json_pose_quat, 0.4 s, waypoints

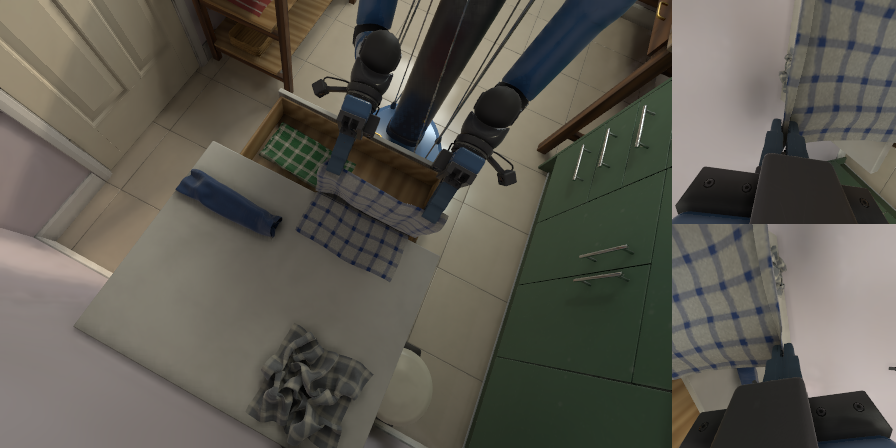R 578 -86 993, 91 8 -40, 40 4 92, 3. L 577 116 992, 92 -7 -39, -39 3 -92, 9. Base. Camera 845 3 1521, -30 -6 -95, -45 89 8
{"right": {"position": [0.578, -0.086, 0.993], "rotation": [0.370, 0.563, 0.619, 0.404], "gripper": 0.003}, "left": {"position": [0.577, 0.116, 0.992], "rotation": [0.377, -0.565, 0.612, -0.404], "gripper": 0.009}, "base": [0.000, 0.000, 0.000]}

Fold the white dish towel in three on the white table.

{"right": {"position": [0.597, -0.085, 0.973], "rotation": [0.368, 0.564, 0.620, 0.402], "gripper": 0.005}, "left": {"position": [0.598, 0.116, 0.973], "rotation": [0.375, -0.567, 0.614, -0.401], "gripper": 0.005}}
